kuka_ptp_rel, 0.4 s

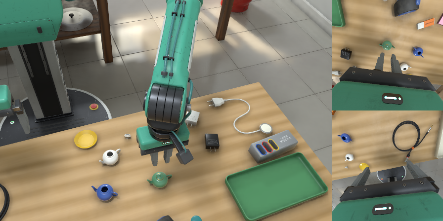R joints 103 20 -88 90 -78 97 -109, 589 -31 211, 0 0 -100, 0 -100 0, 110. L joints -60 146 44 76 122 -71 27, 701 318 124, -1 0 -100, 0 -100 0, 20. Torso joints 530. Camera 1091 167 806, -60 24 -76, 30 95 6

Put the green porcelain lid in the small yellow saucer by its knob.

R: PTP_REL {A1 0.03, A2 0.00, A3 0.07, A4 -0.16, A5 0.03, A6 0.12, A7 -0.13}
L: PTP_REL {A1 -0.07, A2 0.07, A3 0.17, A4 -0.13, A5 -0.02, A6 -0.15, A7 0.03}
SET_torso({t1 -37.7})
